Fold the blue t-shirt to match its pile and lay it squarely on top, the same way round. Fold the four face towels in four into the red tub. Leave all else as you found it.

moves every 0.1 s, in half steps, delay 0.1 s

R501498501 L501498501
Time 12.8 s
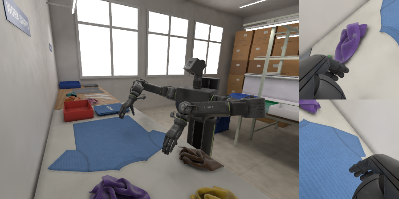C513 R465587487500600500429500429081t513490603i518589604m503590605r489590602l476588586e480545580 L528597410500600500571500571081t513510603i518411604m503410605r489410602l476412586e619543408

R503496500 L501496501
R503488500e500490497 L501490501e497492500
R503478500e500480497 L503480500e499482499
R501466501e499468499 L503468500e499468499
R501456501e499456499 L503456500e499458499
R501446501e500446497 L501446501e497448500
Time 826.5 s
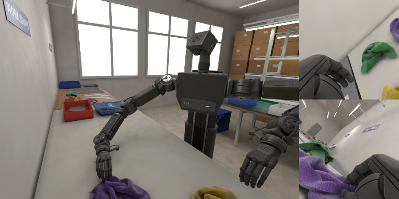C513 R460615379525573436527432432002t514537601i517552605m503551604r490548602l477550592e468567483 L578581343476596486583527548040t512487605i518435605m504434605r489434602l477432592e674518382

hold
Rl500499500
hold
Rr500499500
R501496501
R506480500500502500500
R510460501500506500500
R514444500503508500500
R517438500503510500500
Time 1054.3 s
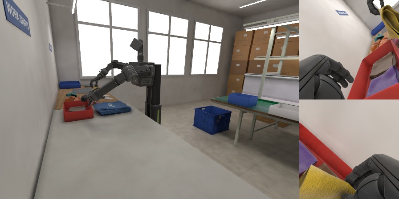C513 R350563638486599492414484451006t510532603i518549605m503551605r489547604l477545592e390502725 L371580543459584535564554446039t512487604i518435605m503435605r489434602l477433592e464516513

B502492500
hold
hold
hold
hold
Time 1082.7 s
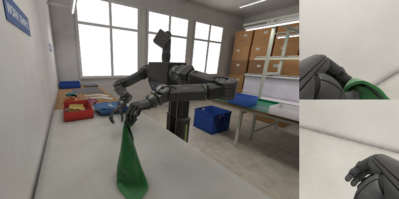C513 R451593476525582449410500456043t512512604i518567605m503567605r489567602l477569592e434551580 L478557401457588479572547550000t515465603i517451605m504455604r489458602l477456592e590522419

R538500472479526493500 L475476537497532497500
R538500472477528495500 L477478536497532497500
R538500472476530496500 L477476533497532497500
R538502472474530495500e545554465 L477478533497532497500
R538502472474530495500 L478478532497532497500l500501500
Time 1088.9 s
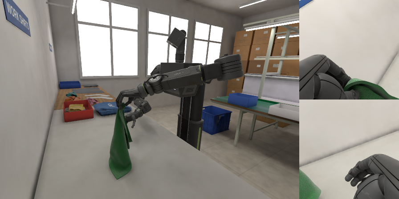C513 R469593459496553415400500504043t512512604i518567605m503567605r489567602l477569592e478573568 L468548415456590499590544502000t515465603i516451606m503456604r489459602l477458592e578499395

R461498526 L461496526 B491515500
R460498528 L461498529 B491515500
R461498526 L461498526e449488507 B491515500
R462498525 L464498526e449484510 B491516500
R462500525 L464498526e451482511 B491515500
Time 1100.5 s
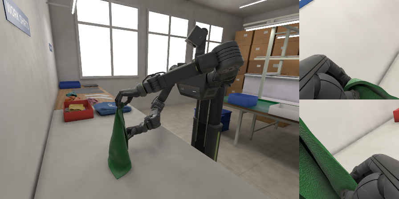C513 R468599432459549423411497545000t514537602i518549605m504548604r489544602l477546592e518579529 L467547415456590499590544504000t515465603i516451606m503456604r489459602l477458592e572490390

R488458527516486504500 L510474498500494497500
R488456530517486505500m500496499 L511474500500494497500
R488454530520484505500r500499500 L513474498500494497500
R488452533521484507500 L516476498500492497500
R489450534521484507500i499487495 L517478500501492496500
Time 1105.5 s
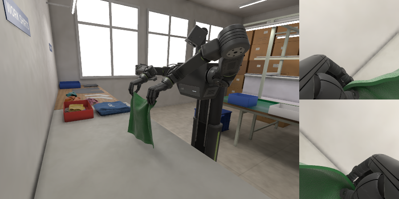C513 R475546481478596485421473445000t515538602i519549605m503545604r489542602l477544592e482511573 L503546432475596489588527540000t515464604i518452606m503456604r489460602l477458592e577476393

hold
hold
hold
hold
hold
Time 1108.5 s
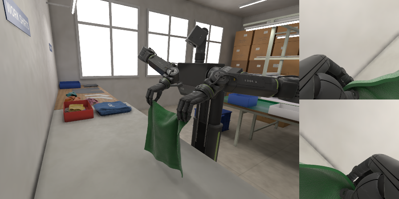C513 R508547425475595483422470446000t515538602i519549605m503545604r489542602l477544592e496483505 L535547376472595487587530540000t515464604i518452606m503456604r489460602l477458592e641522387

hold
hold
L502498504500500500500
hold
hold
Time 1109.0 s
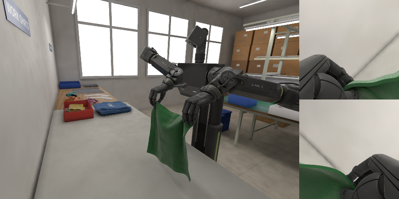C513 R509547424475595483422470446000t515538602i519549605m503545604r489542602l477544592e498483502 L536547375472595487587530539000t515464604i518452606m503456604r489460602l477458592e643526388

hold
hold
hold
L500498503e501490499
Le504480498
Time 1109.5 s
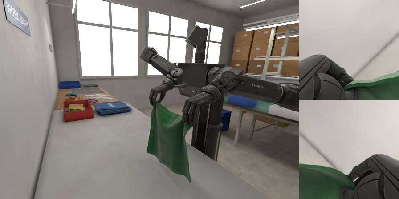C513 R509547423475595483422469446000t515538602i519549605m503545604r489542602l477544592e498483502 L537547375472595487587530539000t515464604i518452606m503456604r489460602l477458592e643526388

Le503468497
Le503466497
Le503470497
Le500474497
hold
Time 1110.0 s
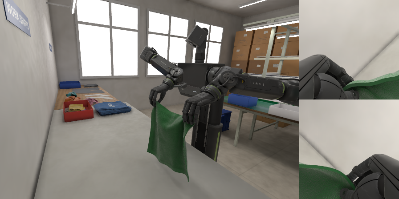C513 R509547423475595483422469446000t515538602i519549605m503545604r489542602l477544592e498483502 L537547374472595487587530540000t515464604i518452606m503456604r489460602l477458592e644520388

hold
hold
hold
hold
hold
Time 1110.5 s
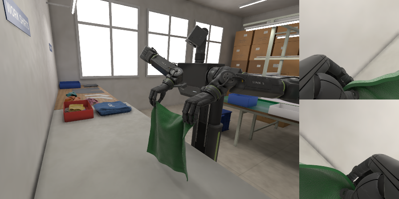C513 R509547423475595483422469446000t515538602i519549605m503545604r489542602l477544592e498483502 L537547374472595487587530540000t515464604i518452606m503456604r489460602l477458592e644519388

hold
hold
hold
hold
hold
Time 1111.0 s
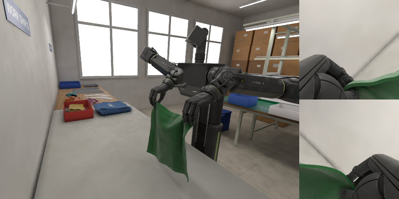C513 R509547423475595483422469446000t515538602i519549605m503545604r489542602l477544592e498483502 L537547374472595487587530540000t515464604i518452606m503456604r489460602l477458592e644519388

hold
R493498519 L492498517
R484498531e493482521 L484498531
R477498544e495466531 L477498544
R473498549e504454534 L476496549
R474498550501500499500e506452534 L476496549
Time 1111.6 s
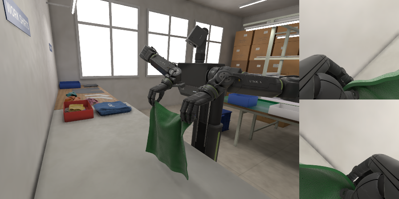C513 R506547429475595482422469446000t515538602i519549605m503545604r489542602l477544592e497479507 L533547380472595487587530540000t515464604i518452606m503456604r489460602l477458592e641516386

R476498549e509452534 L476496546501500499500
R474496547e509454534 L476498546
R473496549501502499500e504466537 L474498547
R473496549e494478541 L476498549
R474498550e487488543 L474498547
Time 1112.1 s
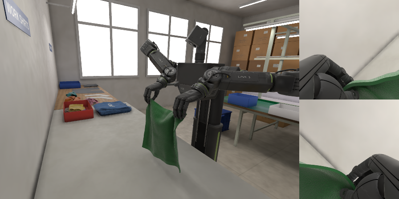C513 R500547438475595483421470446000t515538602i519549605m503545604r489542602l477544592e498471514 L528547389473596488587530540000t515464604i518452606m503456604r489460602l477458592e633510383

R474498550501500499500e483492544 L474498547501502499500
R474498547e483494544 L474498547
R474498547501500499500e483496547 L474498547e445452491
R473498549e484498548 L474498547e442446494
R473498549501500499500e484498548 L476496549e439442497
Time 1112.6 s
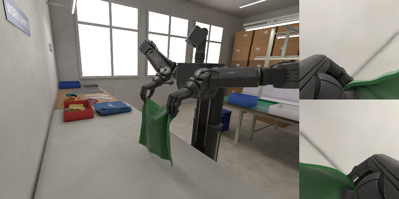C513 R495547446476596484421471446000t515538602i519549605m503545604r489542602l477544592e495469524 L523547397474596488587529539000t515464604i518452606m503456604r489460602l477458592e623501381

R473498549e485498550 L477496547501500499500
R476498549501500499500 L477496547
R476498546e480510553 L477498544
R484498534e482512541 L482498533
hold
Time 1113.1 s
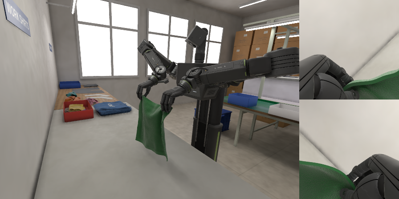C513 R489546456477596484421472446000t515538602i519549605m503545604r489542602l477544592e491470534 L518546406475596489588528540000t515464604i518452606m503456604r489460602l477458592e612493381

L497498509
hold
hold
L501498501499500499500
hold
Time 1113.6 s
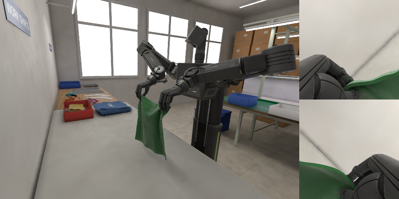C513 R489546457477596485421472445000t515538602i519549605m503545604r489542602l477544592e491470535 L517546407475596489588528540000t515464604i518452606m503456604r489460602l477458592e611492381

hold
hold
hold
hold
L502498504
hold
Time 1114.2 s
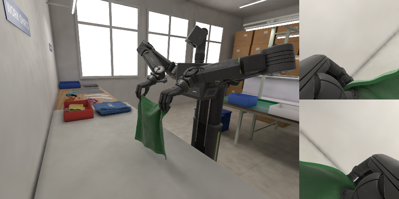C513 R489546457477596485421472445000t515538602i519549605m503545604r489542602l477544592e491470535 L517546407475596489588527539000t515464604i518452606m503456604r489460602l477458592e611492381

hold
hold
hold
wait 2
R511500486 L511498486
R523500467 L522498468499500501500
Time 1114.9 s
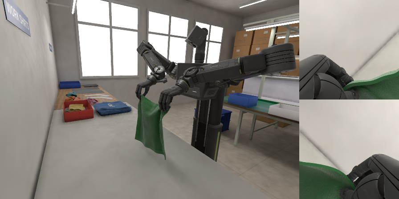C513 R489546457477596485421472446000t515538602i519549605m503545604r489542602l477544592e491470535 L517546407475596489588527539000t515464604i518452606m503456604r489460602l477458592e611492381

R533500451499500501500 L533500451
R537500444 L537502444
R537500444e518502435 L537500444500500503500
R536498445499500501500e523502436 L536500445
R534500447e524504437 L534498447
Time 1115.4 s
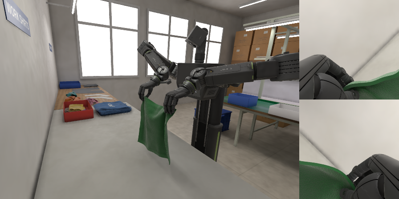C513 R495547447477596484421472446000t515538602i519549605m503545604r489542602l477544592e494471522 L523547397474596488587528539000t515464604i518452606m503456604r489460602l477458592e626501381

R536500448497500503500e523508442 L534500447499498501500
R536500448e523510442 L534498447
R534500447e524510443 L536500448
R536498445 L534500447499500501500
R536500445e516526449 L534500447
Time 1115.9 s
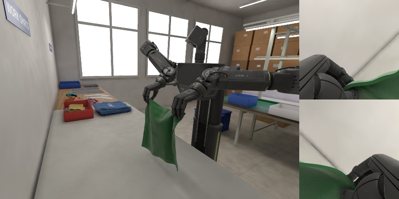C513 R502547435475595484421470446000t515538602i519549605m503545604r489542602l477544592e499473510 L530547385473596488587529540000t515464604i518452606m503456604r489460602l477458592e637513384

R534500447499498501500e507538452 L534498447
R531500450e503546456 L534498450499500501500
R522500466e501538467 L525498466
R514498483497500500500
hold
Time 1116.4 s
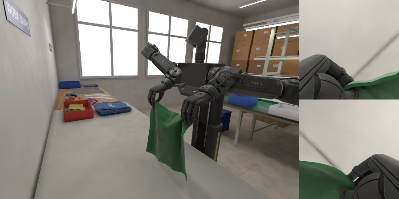C513 R508547424475595483422470446000t515538602i519549605m503545604r489542602l477544592e500479503 L536547375472595488587531539000t515464604i518452606m503456604r489460602l477458592e644522388

L501498501
hold
hold
hold
hold
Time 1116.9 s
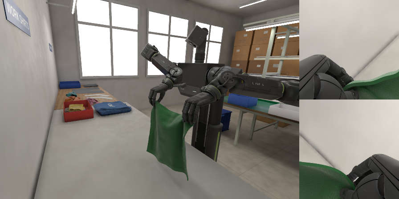C513 R508547424475595483422469446000t515538602i519549605m503545604r489542602l477544592e500480503 L537547375472595487587531539000t515464604i518452606m503456604r489460602l477458592e644522388

R499500504
hold
hold
hold
hold
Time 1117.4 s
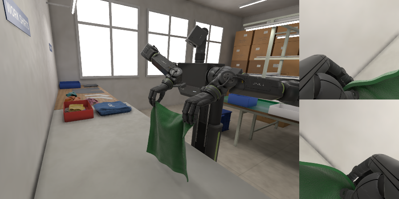C513 R508547424475595483422469446000t515538602i519549605m503545604r489542602l477544592e500480503 L537547375472595487587531539000t515464604i518452606m503456604r489460602l477458592e644522388

hold
hold
hold
Le494516500
Le493532502
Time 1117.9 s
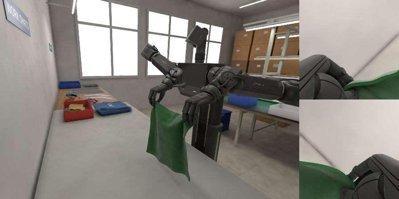C513 R508547424475595483422469446000t515538602i519549605m503545604r489542602l477544592e500480503 L537547375472595487587530539000t515464604i518452606m503456604r489460602l477458592e644522388

Le489548503
Le485558505
Le479572508
Le472586512
Le462598516
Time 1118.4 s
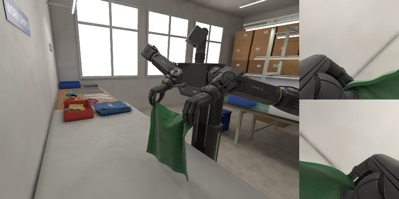C513 R508547424475595483422469446000t515538602i519549605m503545604r489542602l477544592e500480503 L537547374472595487587531539000t515464604i518452606m503456604r489460602l477458592e641535390

Le457594519
hold
hold
hold
hold
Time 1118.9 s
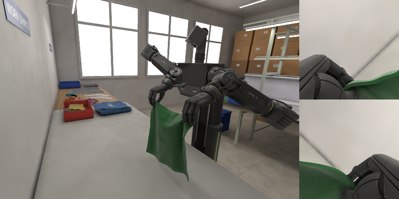C513 R508547424475595483422469446000t515538602i519549605m503545604r489542602l477544592e500480503 L536547375472595487587531539000t515464604i518452606m503456604r489460602l477458592e636547392

hold
hold
hold
hold
hold
hold
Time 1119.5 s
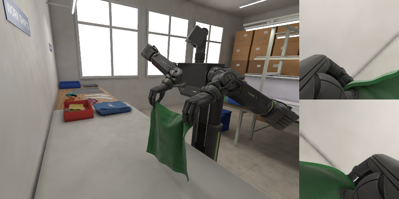C513 R508547424475595483422469446000t515538602i519549605m503545604r489542602l477544592e500480503 L536547375472595487587531539000t515464604i518452606m503456604r489460602l477458592e636547392

hold
R493498516e487506510 L493498516e500484492
R484498529e488496521 L484498529e500466483
R478498540e491478530 L478496540e495460479
R474498544e502462530 L475496543
R474496544e508458530 L475496543
R475496543e502466532 L475498543e478468479
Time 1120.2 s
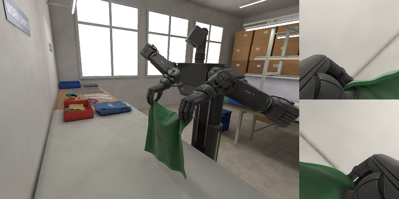C513 R504547430475595482422469446000t515538602i519549605m503545604r489542602l477544592e499475508 L533547380472595487587530539000t515464604i518452606m503456604r489460602l477458592e634541389

R475498543e494478535 L475496543e478464476
R474498544501500499500 L475496543e471474481
R474498544 L475498543501500499500e466488484
R474498544 L474498544e461498485
R474498544 L475498543e457500487
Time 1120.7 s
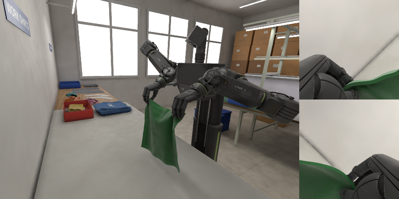C513 R499547439475595483422470446000t515538602i519549605m503545604r489542602l477544592e497472516 L527547389473595487587530540000t515464604i518452606m503456604r489460602l477458592e628537385

R474498544 L475496543e456504488
R475498543 L475496543e453506491
R475498543 L475496543e452506493
R475498543501502499500 L474498544e449506493
R475498543 L475498543e448502494
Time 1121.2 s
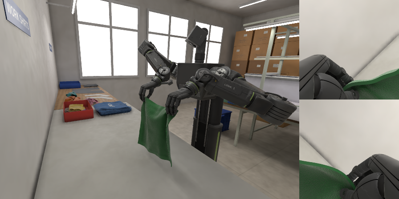C513 R494547447475595483422470446000t515538602i519549605m503545604r489542602l477544592e493471525 L522546397473596488587530540000t515464604i518452606m503456604r489460602l477458592e619537383

R475498543 L477498544e450504494
R477498542 L477496542e453488491
R484498531 L484498531e469486492
hold
R497498509
